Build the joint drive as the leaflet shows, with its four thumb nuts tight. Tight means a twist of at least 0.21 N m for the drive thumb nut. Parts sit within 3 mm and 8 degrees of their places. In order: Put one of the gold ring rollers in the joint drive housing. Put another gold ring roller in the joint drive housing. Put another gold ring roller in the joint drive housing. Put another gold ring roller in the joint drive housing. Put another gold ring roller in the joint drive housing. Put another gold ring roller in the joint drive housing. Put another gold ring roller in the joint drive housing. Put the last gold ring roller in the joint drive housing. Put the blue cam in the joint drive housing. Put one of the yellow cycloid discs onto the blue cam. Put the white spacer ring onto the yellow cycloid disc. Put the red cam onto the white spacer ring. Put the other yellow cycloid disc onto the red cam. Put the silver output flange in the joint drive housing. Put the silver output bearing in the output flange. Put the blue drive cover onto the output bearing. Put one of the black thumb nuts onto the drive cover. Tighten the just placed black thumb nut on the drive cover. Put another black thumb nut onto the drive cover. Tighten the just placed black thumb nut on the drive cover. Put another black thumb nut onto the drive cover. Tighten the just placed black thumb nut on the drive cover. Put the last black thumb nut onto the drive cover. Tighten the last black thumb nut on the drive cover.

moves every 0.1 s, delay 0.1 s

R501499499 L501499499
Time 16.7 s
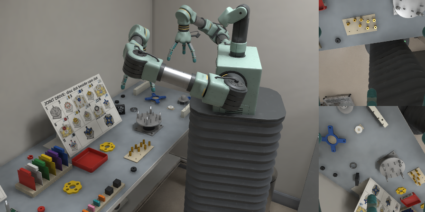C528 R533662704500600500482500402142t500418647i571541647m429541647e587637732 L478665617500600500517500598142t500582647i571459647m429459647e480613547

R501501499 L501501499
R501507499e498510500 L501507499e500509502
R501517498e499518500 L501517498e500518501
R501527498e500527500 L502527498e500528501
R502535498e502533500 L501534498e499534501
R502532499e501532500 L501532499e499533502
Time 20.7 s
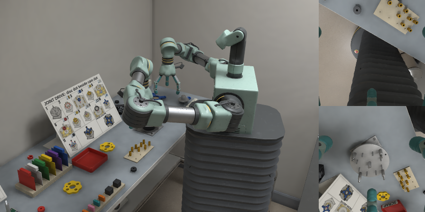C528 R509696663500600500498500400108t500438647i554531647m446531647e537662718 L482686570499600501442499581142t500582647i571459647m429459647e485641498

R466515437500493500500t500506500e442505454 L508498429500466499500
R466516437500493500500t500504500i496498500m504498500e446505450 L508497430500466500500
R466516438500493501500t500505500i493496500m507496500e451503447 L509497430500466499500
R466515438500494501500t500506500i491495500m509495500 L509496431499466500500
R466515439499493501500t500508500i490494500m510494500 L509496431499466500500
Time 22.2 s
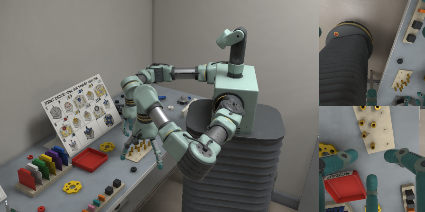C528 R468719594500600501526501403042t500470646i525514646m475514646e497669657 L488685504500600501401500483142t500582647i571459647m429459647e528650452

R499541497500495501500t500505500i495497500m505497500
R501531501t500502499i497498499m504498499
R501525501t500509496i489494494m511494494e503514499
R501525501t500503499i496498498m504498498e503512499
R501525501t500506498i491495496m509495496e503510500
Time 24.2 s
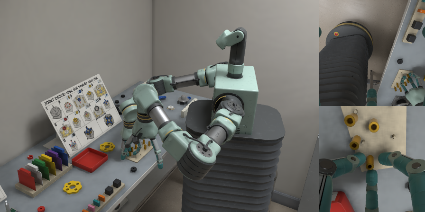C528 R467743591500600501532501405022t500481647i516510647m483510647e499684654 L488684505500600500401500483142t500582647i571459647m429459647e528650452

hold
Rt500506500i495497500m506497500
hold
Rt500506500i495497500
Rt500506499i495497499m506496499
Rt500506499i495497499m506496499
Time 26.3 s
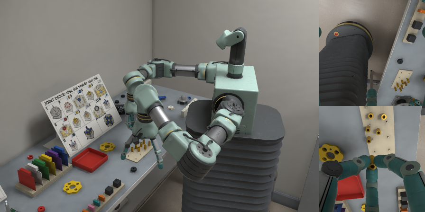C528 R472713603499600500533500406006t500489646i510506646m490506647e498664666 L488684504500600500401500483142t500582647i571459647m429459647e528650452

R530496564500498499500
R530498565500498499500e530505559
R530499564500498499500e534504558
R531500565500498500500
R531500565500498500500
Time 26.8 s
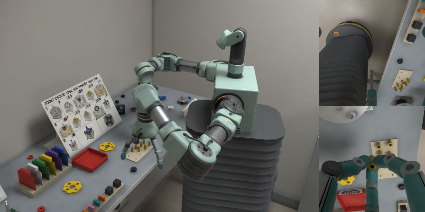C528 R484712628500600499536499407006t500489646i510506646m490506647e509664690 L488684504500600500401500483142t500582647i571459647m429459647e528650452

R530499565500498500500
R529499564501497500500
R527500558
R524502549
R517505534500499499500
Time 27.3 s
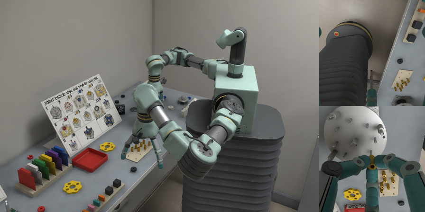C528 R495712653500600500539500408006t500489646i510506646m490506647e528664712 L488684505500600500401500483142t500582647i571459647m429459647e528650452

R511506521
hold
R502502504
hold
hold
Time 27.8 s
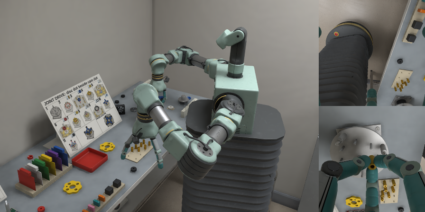C528 R499714660501600499540499408006t500489646i510506646m490506647e537664718 L488684505500600500401500483142t500582647i571459647m429459647e528650452

hold
hold
hold
R501500499
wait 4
R501502501500500501500
R500506501501500501500
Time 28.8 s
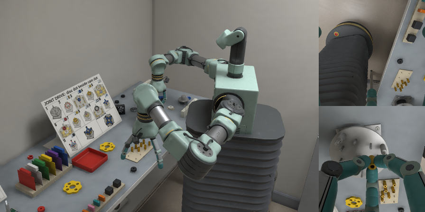C528 R499715660501600500539499408006t500489646i510506646m490506647e537664718 L488684505500600500401500483142t500582647i571459647m429459647e528650452

R500513501
R500517500
R501517500
R501514500
R501508501
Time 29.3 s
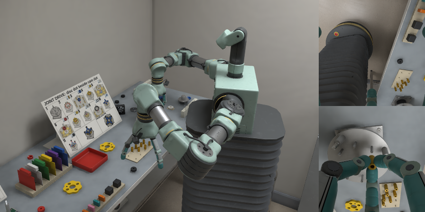C528 R498720660500600500539500408006t500489646i510506646m490506647e537667718 L488684505500600500401500483142t500582647i571459647m429459647e528650452

hold
hold
hold
R501499500
R501501500
R501503500499500500500
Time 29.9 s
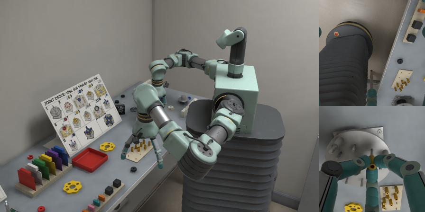C528 R498722660500600500539501408006t500489646i510506646m490506647e537668718 L488684505500600500401500483142t500582647i571459647m429459647e528650452

R501505500
R501505500
R502506500
R502506500
R502506500
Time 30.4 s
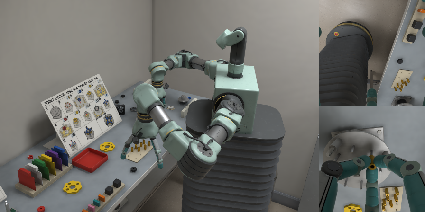C528 R498724660500600500539500408006t500489646i510506646m490506647e538670718 L488684505500600500401500483142t500582647i571459647m429459647e528650452

R501506500
R501506500
R501507500
R501506500
R501506500
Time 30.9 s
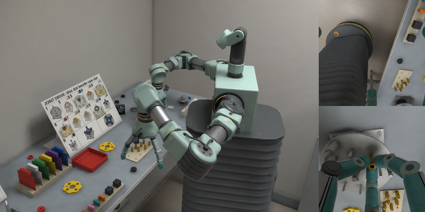C528 R498727660500600500539500408006t500489646i510506646m490506647e538672718 L488684505500600500401500483142t500582647i571459647m429459647e528650452

R501506500
R501506500
hold
hold
hold
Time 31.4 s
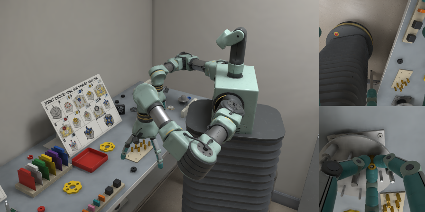C528 R498730660500600500539500408006t500489646i510506646m491506646e538673718 L488684505500600500401500483142t500582647i571459647m429459647e528650452

hold
Rt500506497i494496496m507496496
Rt500501500i499500500m501500500
Rt500499500i501501500m499501500
Rt500497500i502502500m498501500
Rt500497499i503502499m497502499
Ri503501500
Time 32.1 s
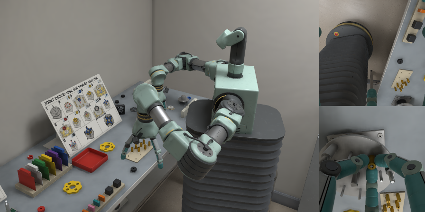C528 R498730660500600500539500408012t500486647i512507646m488507647e538673718 L488684505500600500401500483142t500582647i571459647m429459647e528650452

Rt500498500i502501500m497502500
hold
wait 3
R501498500
R501495500
R501491500
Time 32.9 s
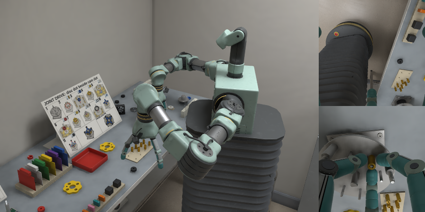C528 R498730660500600500539500408017t500484647i514508646m486508646e538673718 L488684505500600500401500483142t500582647i571459647m429459647e528650452

R501487500i500500501
R501485500
R501480500
R501472499
R498468491500495500500
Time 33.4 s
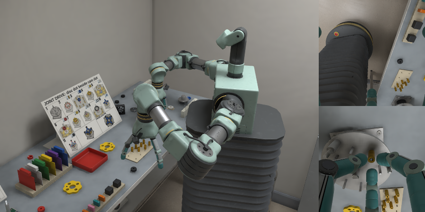C528 R498724660500600500539500408017t500484647i514508647m486508646e538671718 L488684505500600500401500483142t500582647i571459647m429459647e528650452

R494471479500487500500
R487479463501477500500t500499500i501501500
R481488448501468500500
R477494439501462500500t500499500m499500500
R476497434500459500500
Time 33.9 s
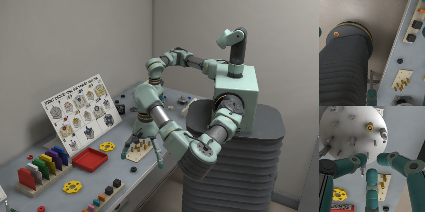C528 R494715648500600500561500421018t500483647i515509647m486508646e528664712 L488684505500600500401500483142t500582647i571459647m429459647e528650452

R477500434500456500500t500499500m499501500
R478504436499453500500i501500500
R481514444499456501500
R485527455499466501500
R490538470500476501500
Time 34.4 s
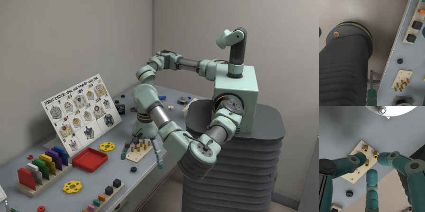C528 R484718623500600500595500470020t500482647i516509647m485509647e509661690 L488684504500600500401500483142t500582647i571459647m429459647e528650452

R495546484500483501500
R498543494500488500500
R500533499499492500500
R501525500
R501524501500498501500
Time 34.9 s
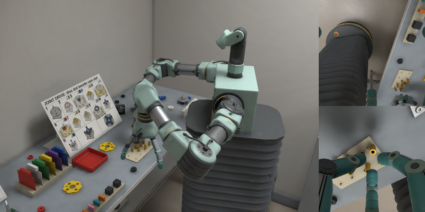C528 R481734617500600500600500491020t500482647i516509647m484509647e505669683 L488684505500600500401500483142t500582647i571459647m429459647e528650452

R502525501
R501525501
R501518501
R501511501
hold
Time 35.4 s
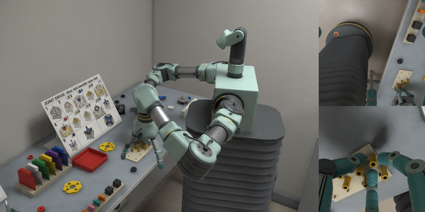C528 R481743617500600501600500492020t500482647i516509647m485509647e506676682 L488684504500600500401500483142t500582647i571459647m429459647e528650452

hold
hold
R503499501499500500500i498500499
R504499501t500504498i494497497m504497498
Rt500503500i496498500m503498500
Rt500504500i497498500m503498500
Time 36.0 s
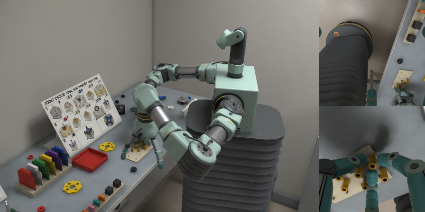C528 R482744617500600500600500492016t500484646i513508646m486508646e506677682 L488684504500600500401500483142t500582647i571459647m429459647e528650452

Rt500503501i498499501m502499501
Rt500504500i496498500m503498500
Rt500505500i496498500m504498500
R501498501t500501500i500499500m504497500
R501493501t500503498i495497497m504497497
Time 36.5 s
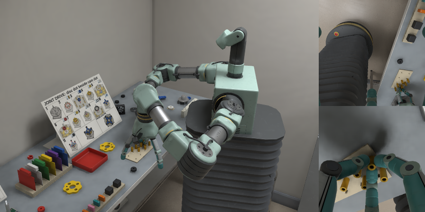C528 R482744617500600500600500492009t500488647i510506647m489507647e506677683 L488684504500600500401500483142t500582647i571459647m429459647e528650452

R501486501t500507496i490494494m509494494
R501472501t500508496m509495494
R502458502
R503445505
R505438509500499500500
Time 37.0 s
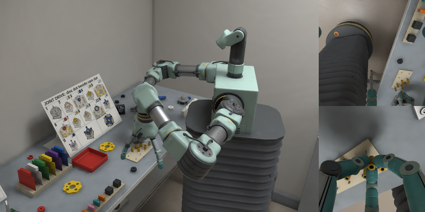C528 R482735617500600500600500492007t500488646i510505646m490506646e506672683 L488684504500600500401500483142t500582647i571459647m429459647e528650452

R508440518500492499500
R512447526500483499500
R517461537500470499500
R520474546500459500500
R524487554500452500500
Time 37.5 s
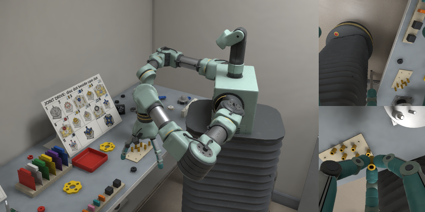C528 R486714626500600500599500512007t500488646i510505646m490506646e509656690 L488684504500600500401500483142t500582647i571459647m429459647e528650452

R525495559500450500500
R525500556500451500500t500509495i489494493m510494494
R522505550500455500500t500510495i488493492m511493493
R517514537500468500500i487492492m512493493
R512521525500482500500t500510495
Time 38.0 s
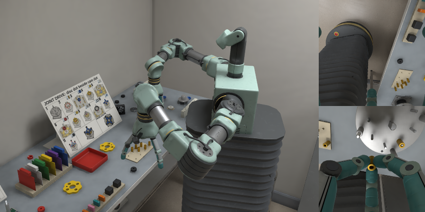C528 R496714648500600499569500573006t500489646i509505646m490506646e528650711 L488684505500600500401500483142t500582647i571459647m429459647e528650452

R507524513
R504521506
R502514502
hold
hold
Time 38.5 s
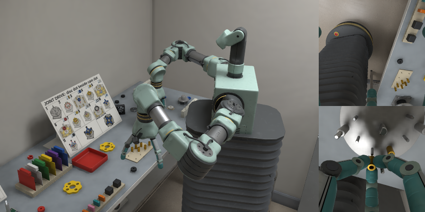C528 R497722652500600499564500577006t500489646i509505646m490506646e531654713 L488684505500600500401500483142t500582647i571459647m429459647e528650452

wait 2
R500500500
R500501500501500500500
R500503501
R500505501
R500506501
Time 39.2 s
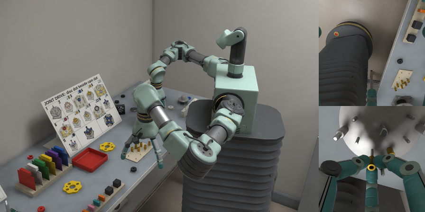C528 R497723652500600500564500577006t500489646i509505646m490506646e530655713 L488684505500600500401500483142t500582647i571459647m429459647e528650452

R500506501500500501500
R501506501
R501506500
R501506500
R501506500
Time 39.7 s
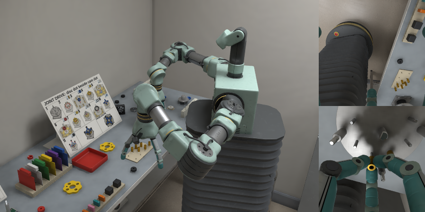C528 R497726652500600500564500577006t500489646i509505646m490506646e530657713 L488684505500600500401500483142t500582647i571459647m429459647e528650452

R501506501
R501507501
R501506501
R501506500
R501504500
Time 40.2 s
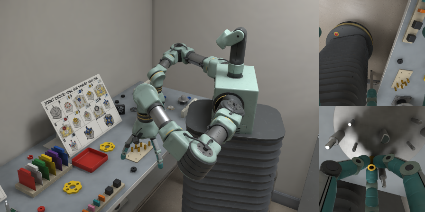C528 R497728652500600500564500577006t500489646i509505646m490506646e530658713 L488684505500600500401500483142t500582647i571459647m429459647e528650452

hold
hold
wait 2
Rt500505498i494496497m506496497
Rt500499500i499500500m501500500
Rt500498500i501501500m499501500
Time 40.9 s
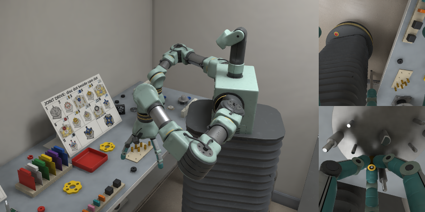C528 R497730652500600500564500577007t500489646i509505646m490506646e530659713 L488684505500600500401500483142t500582647i571459647m429459647e528650452

Rt500497500i502501500m498501500
Ri502501499m498501499
hold
hold
Rt500499500i502501500
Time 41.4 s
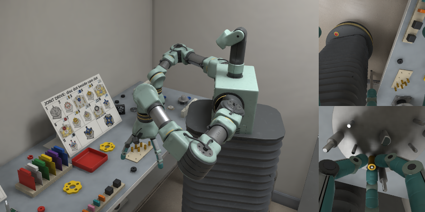C528 R497730652500600500564500577013t500485646i512507646m487508646e530659713 L488684505500600500401500483142t500582647i571459647m429459647e528650452

Ri502501501m499501501
Rt500499500
Rt500499500
R501498501m499500500
R501495501
R501491501
R501486501
R501484500
R501478499
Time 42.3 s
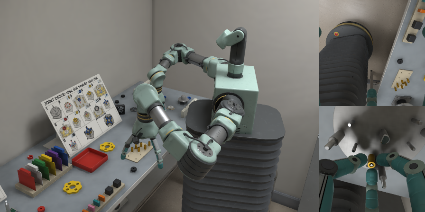C528 R497728652500600500564500577017t500484646i514508647m486508646e530658713 L488684505500600500401500483142t500582647i571459647m429459647e528650452

R501471498
R499468488500502500500
R496472473500506500500
R492481455500510499500t500499500i501501500m499500500
R489489441500513499500
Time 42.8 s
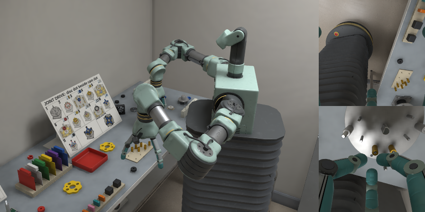C528 R496718649500600500565500576017t500484646i514508647m486508646e528652711 L488684505500600500401500483142t500582647i571459647m429459647e528650452

R487496432500515499500t500498500i502501500m499501500
R488501429499517500500t500499500
R489511434499517501500i501500500
R491523444499515501500
R494536461500511501500
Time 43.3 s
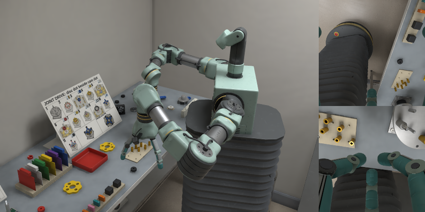C528 R491716623501600500580499561020t500482646i516509647m485509646e510653691 L488684504500600500401500483142t500582647i571459647m429459647e528650452

R497546478500508500500
R500545491t500499500m499500500
R501537498499503500500
R501528500
R501526501
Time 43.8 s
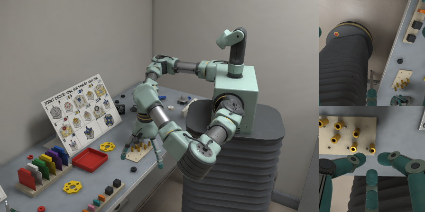C528 R489732613501600500586499551021t500481646i516509647m484509646e504665681 L488684505500600500401500483142t500582647i571459647m429459647e528650452

R501526501
R501524501
R501519501
hold
hold
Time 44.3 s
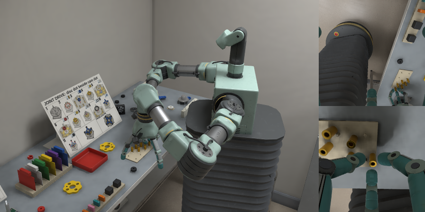C528 R489742613501600500586500551021t500481646i516509647m484509646e505672681 L488684504500600500401500483142t500582647i571459647m429459647e528650452

hold
hold
R503499501500501501500t500503500i498499500m502499500
Rt500503499i495497498m504498498
R503499502t500503500i497498500m503499500
Rt500504500i496498500m504498500
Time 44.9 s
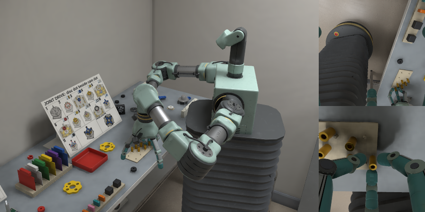C528 R489744613500600500587500550018t500483646i514508646m485508646e505673681 L488684504500600500401500483142t500582647i571459647m429459647e528650452

Ri497498501
Rt500504500i496498500m503498500
Rt500504500i495497500m504498500
R501498500t500501500i498499499m501500500
R502493500t500504498i493496496m506497497
